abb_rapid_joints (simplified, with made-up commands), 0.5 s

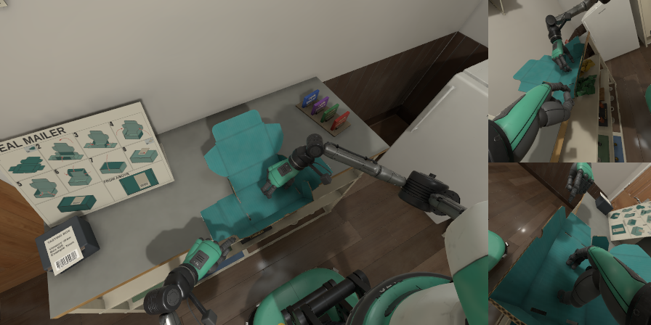R joints 50 26 -49 91 72 -74 -44, 489 -14 817, 1 0 -100, 6 100 0, 54, tips 15 12 124, 24 82 125, 6 81 125, -10 40 66, -21 39 60. L joints -10 34 22 122 82 -81 -54, 377 265 845, 12 -21 -97, -48 84 -24, 0, tips 33 -78 94, 29 -110 121, 5 -40 64, -10 -37 59, -22 -38 55. Torso joints 232. Base. Camera 222 260 1578, 47 -25 -85, -46 -89 0
T_ROB_R: MoveAbsJ [50.3,25.9,-48.5,90.6,72.2,-74.3,-43.7], v10, fine, tool0;
T_ROB_R: g_MoveTo 54.0;
T_ROB_R: Set_thumb [15.2,12.4,123.9];
T_ROB_R: Set_index [23.8,82.2,125.0];
T_ROB_R: Set_middle [6.3,80.6,125.0];
T_ROB_R: Set_ring [-9.6,39.7,65.9];
T_ROB_R: Set_little [-21.4,39.0,59.7];
T_ROB_L: MoveAbsJ [-10.0,33.6,22.1,122.3,82.2,-80.8,-53.9], v10, fine, tool0;
T_ROB_L: g_MoveTo 0.0;
T_ROB_L: Set_thumb [32.9,-78.2,94.4];
T_ROB_L: Set_index [29.2,-109.8,120.9];
T_ROB_L: Set_middle [5.3,-40.5,63.7];
T_ROB_L: Set_ring [-9.8,-37.4,58.8];
T_ROB_L: Set_little [-21.6,-37.8,54.9];
Set_torso [232.1];
Set_base [0.0,0.0,0.0];

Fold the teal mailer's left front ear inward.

T_ROB_R: MoveAbsJ [50.2,25.7,-49.0,89.9,71.8,-74.2,-43.8], v10, fine, tool0;
T_ROB_R: g_MoveTo 38.5;
T_ROB_R: Set_thumb [15.2,16.6,125.0];
T_ROB_R: Set_index [23.8,79.2,126.2];
T_ROB_R: Set_middle [6.3,81.7,125.8];
T_ROB_R: Set_ring [-9.6,39.7,66.0];
T_ROB_R: Set_little [-21.2,38.9,58.9];
T_ROB_L: MoveAbsJ [-14.4,31.1,18.8,124.7,77.1,-77.6,-54.5], v100, fine, tool0;
T_ROB_L: Set_thumb [32.8,-78.5,94.6];
T_ROB_L: Set_middle [5.3,-40.5,63.6];
T_ROB_L: Set_ring [-9.9,-37.3,59.5];
T_ROB_L: Set_little [-22.0,-37.5,55.3];
Set_base [0.0,0.1,0.0];
